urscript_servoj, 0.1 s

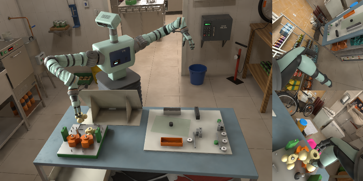R joints 72 104 -73 101 -120 62 -147, 477 -519 220, 2 1 -100, 91 -42 1, 28, tips 13 18 104, 20 59 105, 5 59 105. L joints -30 92 62 112 123 -95 46, 355 467 333, 1 0 -100, -100 0 -1, 81, tips 13 10 103, 18 -89 104, 3 -89 105. Torso joints 302. Base. Camera 1575 -744 1003, -74 42 -53, 54 84 -9
servoj([1.2546, 1.8206, -1.2712, 1.7645, -2.0879, 1.0854, -2.5684]) # right
rq_move(165) # right
set_thumb([0.013, 0.018, 0.104]) # right
set_index([0.020, 0.059, 0.105]) # right
set_middle([0.005, 0.059, 0.105]) # right
servoj([-0.5246, 1.5994, 1.0737, 1.9476, 2.1468, -1.6580, 0.8000]) # left
rq_move(0) # left
set_thumb([0.013, 0.010, 0.103]) # left
set_index([0.018, -0.089, 0.104]) # left
set_middle([0.003, -0.089, 0.105]) # left
set_torso([0.302])
set_base([0.000, 0.000, 0.0000])

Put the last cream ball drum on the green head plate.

servoj([1.2624, 1.8001, -1.2691, 1.7555, -2.1032, 1.1052, -2.5686]) # right
rq_move(211) # right
set_thumb([0.015, 0.042, 0.096]) # right
set_index([0.018, 0.046, 0.102]) # right
set_middle([0.005, 0.048, 0.101]) # right
servoj([-0.5214, 1.6101, 1.0497, 1.9254, 2.1403, -1.6360, 0.7778]) # left
set_base([-0.013, -0.011, -0.0606])
